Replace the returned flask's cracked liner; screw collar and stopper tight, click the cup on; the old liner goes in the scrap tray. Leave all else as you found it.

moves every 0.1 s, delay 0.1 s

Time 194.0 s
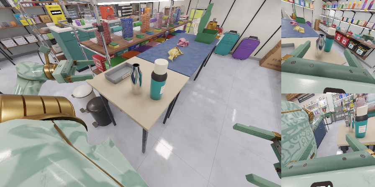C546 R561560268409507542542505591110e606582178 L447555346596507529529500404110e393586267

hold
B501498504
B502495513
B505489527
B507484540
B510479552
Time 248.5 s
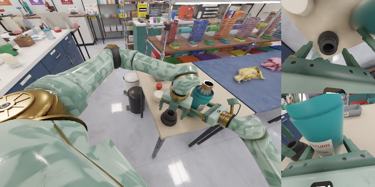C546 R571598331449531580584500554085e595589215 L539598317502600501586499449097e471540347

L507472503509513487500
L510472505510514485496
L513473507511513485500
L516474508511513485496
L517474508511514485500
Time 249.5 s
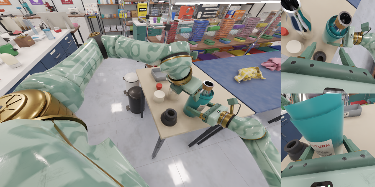C546 R571598331449531580584500554085e595589215 L554570325558579521547489412075e459532349

L517473506511513484500
L517475506511514484500
L518480506510514485500
L519489505509513486500
L521499504507509489500
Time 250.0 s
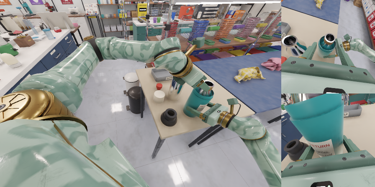C546 R571598331449531580584500554085e596589215 L563559328581556517522498403071e454537349

L522508503
L522512503e518506499
L519512503
L515508502
L511507502
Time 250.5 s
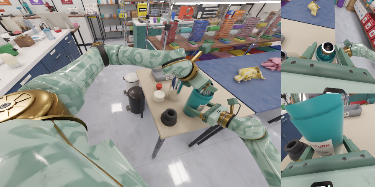C546 R571598331449531580584500554085e595589215 L574564330584552516519500402071e461541349

L507504501
hold
hold
hold
hold
L500499499500500500467
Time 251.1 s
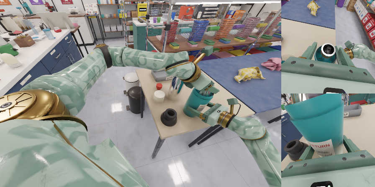C546 R571598331449531580584500554085e595589215 L576565331584552516519500402071e462542348

hold
hold
hold
L499497500
L499488500500500500496
L499476500
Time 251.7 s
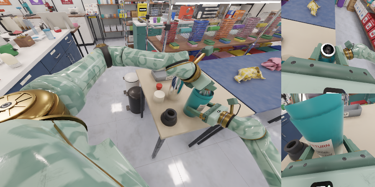C546 R571598331449531580584500554085e595589215 L575562331584552516519500402041e462541348

L500464499
L500456499
L499452499e501473499
L499451500e500471498
L499451500
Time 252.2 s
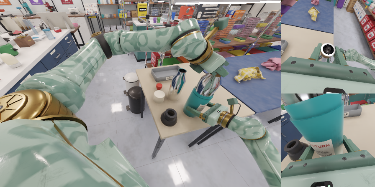C546 R571598331449531580584500554085e595589215 L575542331584552516519500402041e463528348

L500452500
L500452499
L501454503501499499500
L505461516500496499500
L511473531500493499500
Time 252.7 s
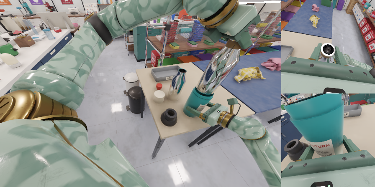C546 R571598331449531580584500554085e595589216 L576519333583552518521500402041e466516345

L515491544500491499500
L515506551501492499500
L511515555500492500500
L504518556500492500500
L496519555500491500500
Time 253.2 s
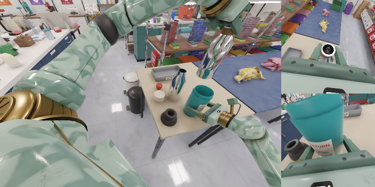C546 R571598331449531580584500554085e595589215 L582521359580552529535500406041e471519345

L489520555501492499500
L484521554500492500500
L480521552500492500500
L478520551500492500500
L477520551500492500500
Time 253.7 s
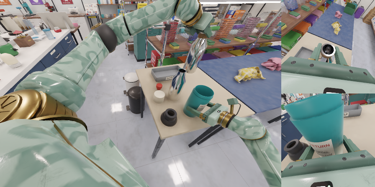C546 R571598331449531580584500554085e595589215 L574532387575552541548500412041e466527347

L478519550500493500500
L477520550500492500500
L477520550500492500500
L479521547501492500500
L484524536501493500500
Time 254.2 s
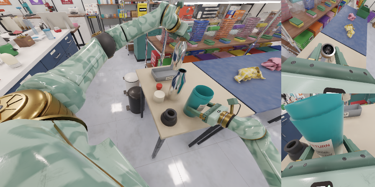C546 R571598331449531580584500554085e596589215 L562543413569552550559500419041e465532348

L490525523500494500500
L495518510
L498509502
L499501499
hold
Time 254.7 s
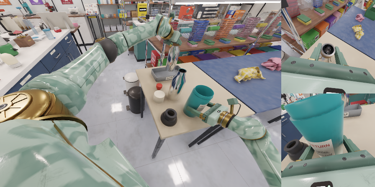C546 R571598331449531580584500554085e595589215 L560552420566552554563500422041e465536348

hold
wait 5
L499507498e497501501
L499517498e496506501
L499526499e497511501
L499528500
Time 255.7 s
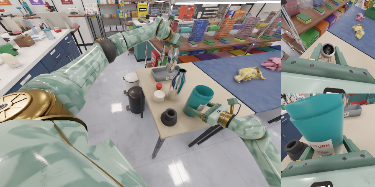C546 R571598331449531580584500554085e596589215 L560556419566552554563500422041e464538348

L499524499
L499518499
L499509499
hold
hold
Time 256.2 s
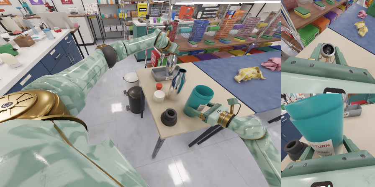C546 R571598331449531580584500554085e595589215 L560566419567552554563500422041e463542348

hold
L500499500500500500500
hold
hold
L499499499
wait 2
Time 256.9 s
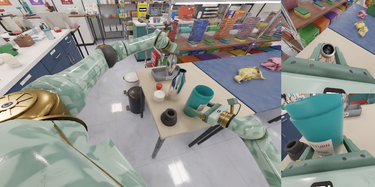C546 R571598331449531580584500554085e596589215 L559566419567552554563500422041e463542348

L500499500
hold
L500499500500500500529
hold
hold
hold
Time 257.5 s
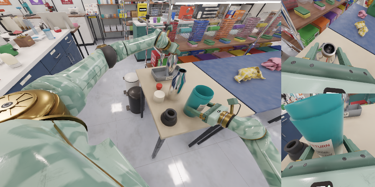C546 R571598331449531580584500554085e596589215 L560566419567552554563500422070e464542348

L499499499
L496496497
L492492494
L488486491
L486482486500501500500
